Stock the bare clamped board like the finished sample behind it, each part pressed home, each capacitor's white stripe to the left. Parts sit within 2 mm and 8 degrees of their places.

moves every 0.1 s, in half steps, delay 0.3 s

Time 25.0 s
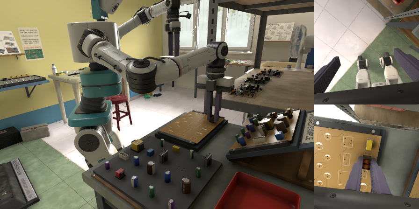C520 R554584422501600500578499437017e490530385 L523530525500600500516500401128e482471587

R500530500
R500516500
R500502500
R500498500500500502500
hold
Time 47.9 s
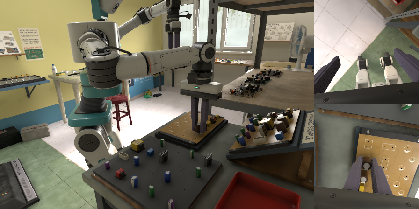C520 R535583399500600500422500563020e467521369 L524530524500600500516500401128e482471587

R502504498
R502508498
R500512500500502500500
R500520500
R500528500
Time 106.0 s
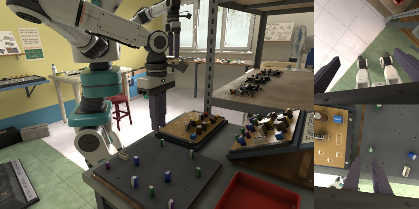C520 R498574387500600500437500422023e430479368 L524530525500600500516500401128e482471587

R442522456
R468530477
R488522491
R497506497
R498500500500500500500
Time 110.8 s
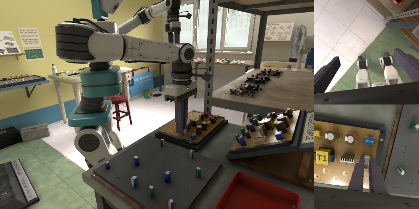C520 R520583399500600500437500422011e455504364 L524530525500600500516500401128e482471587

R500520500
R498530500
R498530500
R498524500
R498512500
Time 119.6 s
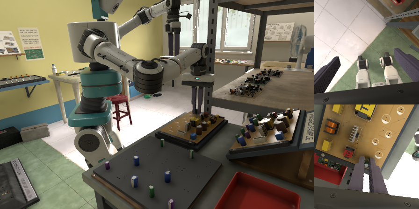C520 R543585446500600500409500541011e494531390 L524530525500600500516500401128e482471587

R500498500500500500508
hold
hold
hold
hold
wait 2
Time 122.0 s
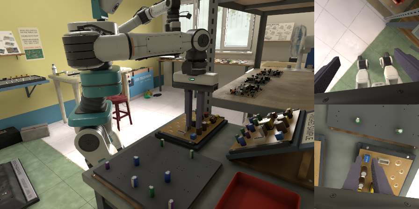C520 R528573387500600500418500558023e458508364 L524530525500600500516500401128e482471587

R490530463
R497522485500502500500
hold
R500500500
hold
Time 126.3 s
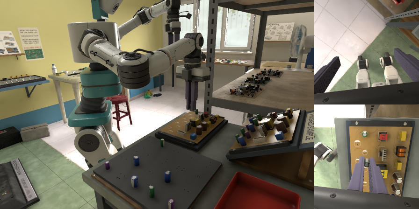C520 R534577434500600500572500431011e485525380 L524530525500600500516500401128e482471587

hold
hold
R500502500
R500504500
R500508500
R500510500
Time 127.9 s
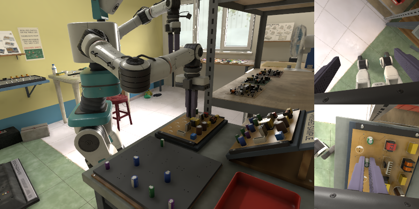C520 R535585436500600500578500437011e485528380 L524530525500600500516500401128e482471587

R500498500500500500508
hold
hold
hold
hold
hold
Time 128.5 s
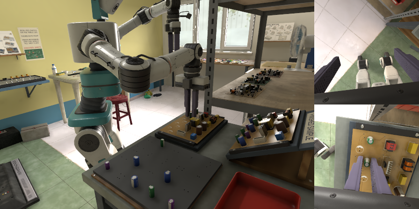C520 R535585436500600500578500437019e485528380 L524530525500600500516500401128e482471587

hold
R500480500
R498458500500500500508
R497448495500496500500
R489452483500490500500
R469470454500474502500
R448490423500454502500
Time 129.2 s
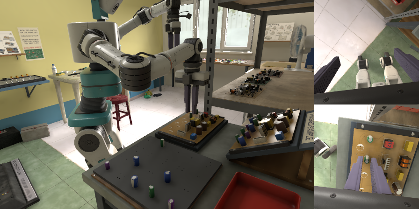C520 R534579436500600500578499437019e486526380 L524530525500600500516500401128e482471587

R434500401502442500500
R426500391502434500500
R422500388500432500500
R422500388500432502500
R423498387500430502500e375402499
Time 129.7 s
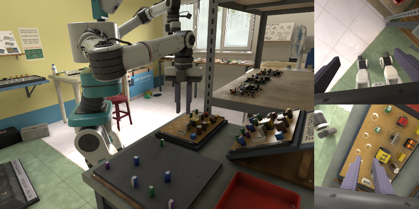C520 R520574414501600500597500477027e462512366 L524530524500600500516500401128e482471587

R423498387500430500500e379422512
R423498387500432500500e390438523
R423500387498432502500e408454527
R426504391498434502500
R433510403500440502500
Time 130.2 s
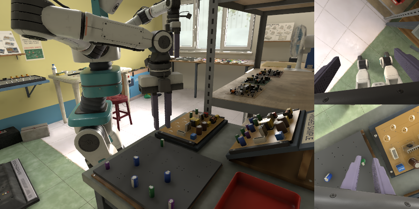C520 R501574386501600501594499535027e434490364 L524530525500600500516500401128e482471587

R454522432500456502500
R476528462498476502500
R491520484498490502500
hold
hold
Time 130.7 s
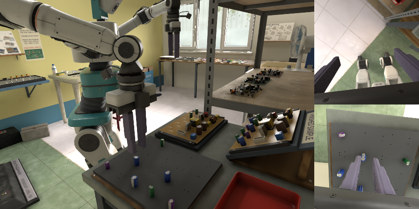C520 R484578361500600501564499577027e415483370 L524530524500600500516500401128e482471587

hold
R500522502
R500540502
R500538500
R500526498
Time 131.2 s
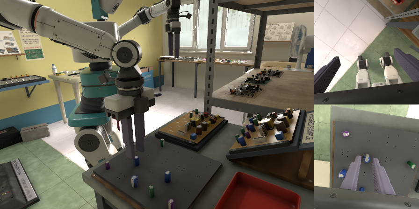C520 R484579361500600500563500577027e415483370 L524530525500600500516500401128e482471587

R500514500
hold
hold
R500500500500500500473
hold
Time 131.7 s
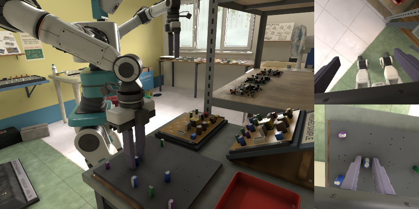C520 R484587361500600500563500577027e418485368 L524530525500600500516500401128e482471587

hold
hold
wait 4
R500478500
R502456502e480494508
R506440512500506500500e482494508
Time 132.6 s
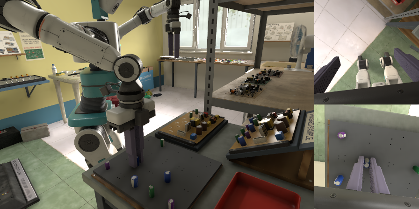C520 R484587361500600500563500577014e418485368 L524530525500600500516500401128e482471587

R515436524500516500500
R536458551500536500500
R554486580500556500500
R567500597500566500500
R569502604502572498500
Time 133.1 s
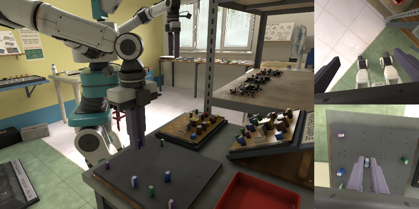C520 R488573367500600500574500567014e416483370 L524530525500600500516500401128e482471587

R569502605502574498500
R569500605500574498500
R571500606500576498500
R571502606500576498500
R569502604500574500500
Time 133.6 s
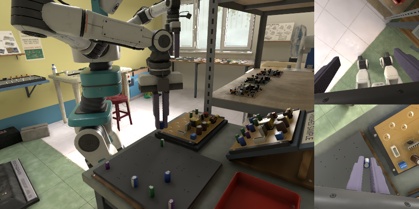C520 R504573392500600500599501514014e434489364 L524530525500600500516500401128e482471587

R566504599500570500500e621598537
R555516584500558498500e593570541
R540530560500542498500
R520542531500524498500
R506544512
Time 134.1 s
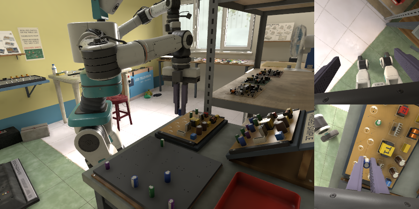C520 R524574422499600499584500445014e472519370 L524530525500600500516500401128e482471587

R500528502
hold
hold
R500500500
hold
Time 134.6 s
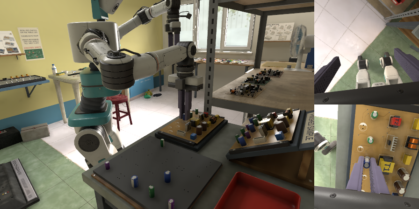C520 R527582426500600500577499437014e475523372 L524530525500600500516500401128e482471587

R500504500
R502506498
R502508498
R500512500
R500518500
R500522500
R500522500
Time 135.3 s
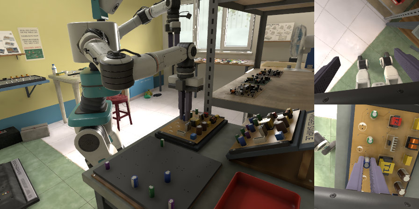C520 R527584426500600500578500437014e475523372 L524530525500600500516500401128e482471587

hold
R500510500
R500502500
R500500500
hold
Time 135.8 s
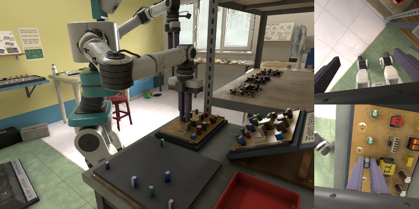C520 R527585426501600500577499437014e475524372 L523530525500600500516500401128e482471587

hold
hold
R500500500500500500510
R500500500500500500508
hold
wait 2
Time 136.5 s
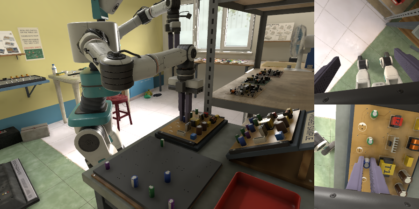C520 R527585426500600500577500437020e475524372 L524530525500600500516500401128e482471587

hold
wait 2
R500480500
R498458498
R495446495
R487450487
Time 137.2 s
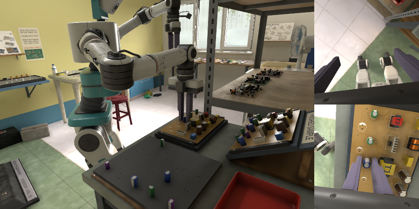C520 R527585426500600500578500437022e475523372 L524530524500600500516500401128e482471587

R462470459
R436490430
R417500412
R409500402
R404498397e351376499
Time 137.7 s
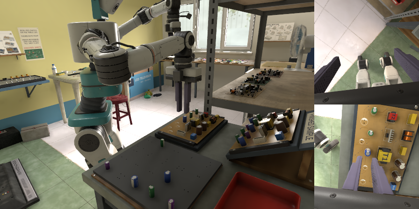C520 R523574422500600500577499437022e470518369 L524530525500600500516500401128e482471587

R404498397e358396522
R404498397
R405498395
R405498395
R404500397e410476547
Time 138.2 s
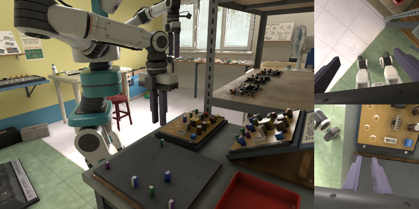C520 R496574392501600500578499437022e425482367 L524530525500600500516500401128e482471587

R409504402e428492539
R417510412e446500531
R442522438e472506514
R469528466
R489520485
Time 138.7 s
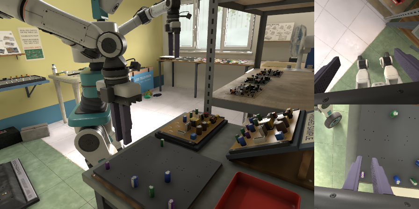C520 R470574365501600500577499437022e401476379 L524530525500600500516500401128e482471587

hold
R500500500
hold
R500504500
R502522500
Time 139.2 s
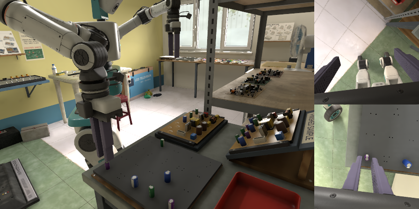C520 R464579358501600500577500437022e400478379 L524530525500600500516500401128e482471587

R502538500
R502536500
R502526500
R500514500
hold
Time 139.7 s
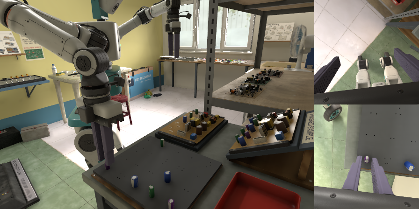C520 R464584358500600500577500437022e402479377 L524530524500600500516500401128e482471587

hold
R500500500500500500478
hold
hold
hold
hold
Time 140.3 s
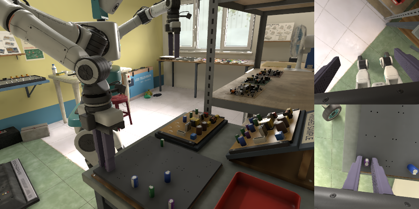C520 R464587358500600500577500437022e403479377 L524530525500600500516500401128e482471587

hold
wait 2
R500478500
R502456502
R508440510e486488515
R520436521
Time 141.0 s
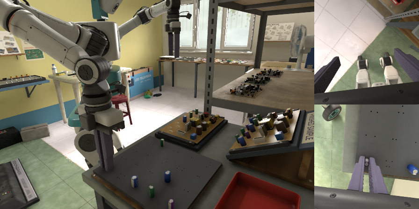C520 R464586358500600500578500437011e403479377 L524530524500600500516500401128e482471587

R545458545
R568486572
R583500588
R588502591
R588502593e588536454
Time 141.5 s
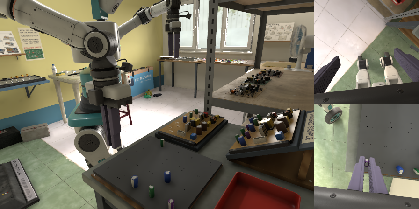C520 R473573368500600499577500437011e405475377 L524530525500600500516500401128e482471587

R587502595
R588500593
R590500594
R588502593
R584504591
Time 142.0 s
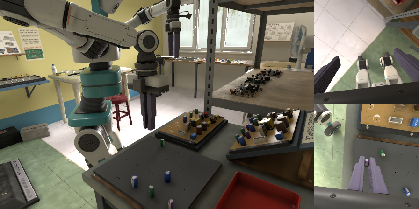C520 R495573391500600499578500437011e425482368 L524530524500600500516500401128e482471587

R569516575
R549532554
R526544528
R508544510
R500528502
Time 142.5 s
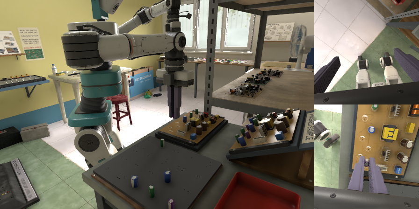C520 R516575414500600500577500437011e458508364 L524530525500600500516500401128e482471587

hold
hold
hold
R500502498
R502504498
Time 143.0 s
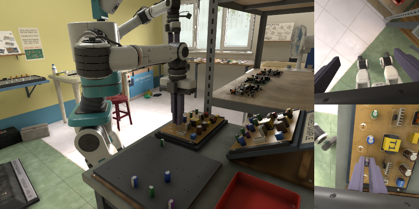C520 R518583416500600500577500437011e463515366 L524530525500600500516500401128e482471587

R502508498
R500510500
R500516500
R500520500
R500518500
hold
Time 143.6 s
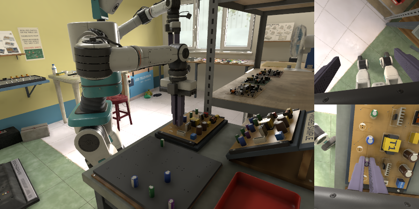C520 R519584416500600500578500437011e463515366 L524530525500600500516500401128e482471587

R500508500
R500500500
hold
hold
hold
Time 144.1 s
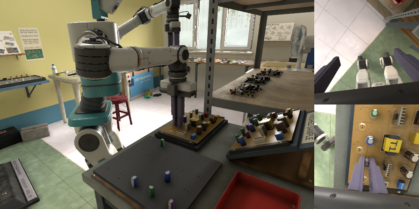C520 R519585416500600500577500437011e463515366 L523530525500600500516500401128e482471587

hold
R500498500500500500510
R500498500500500500508
hold
hold
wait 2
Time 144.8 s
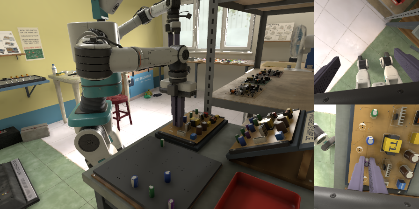C520 R519585416500600500578500437011e463515366 L524530524500600500516500401128e482471587

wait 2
R500480500
R500458498500500500508
R499448494
R496452483
R489472446
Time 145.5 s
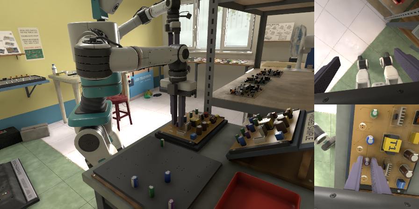C520 R519582416500600500578500437019e463514366 L524530524500600500516500401128e482471587

R483490410
R478500387e422418491
R476500376e421428497
R473500371e431438505
R474500369e445450508
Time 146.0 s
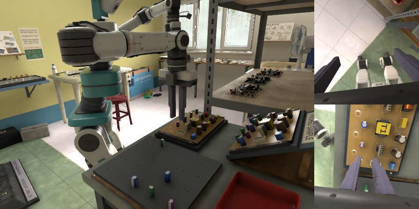C520 R517574405500600500578500437027e454504363 L524530525500600500516500401128e482471587

R474500369e461468508
R475500372e474482505
R474504377
R478510388
R484522423
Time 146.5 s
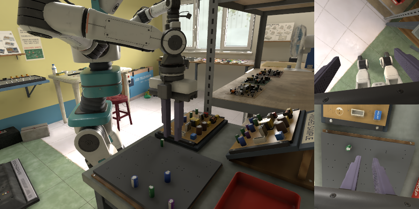C520 R510574369500600500577500437027e437489364 L524530525500600500516500401128e482471587

R491530459
R498522483
hold
hold
R500500502
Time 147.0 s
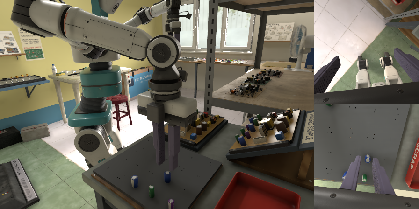C520 R505578344500600500577500437027e436489364 L524530524500600500516500401128e482471587

R500504502
R500520502
R502538502
R502538500
R500526500
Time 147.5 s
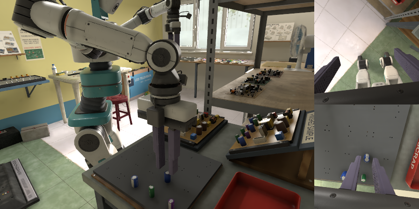C520 R505579344500600500577500437027e436489364 L524530525500600500516500401128e482471587

R500512500
hold
hold
R498500500500500500473
hold
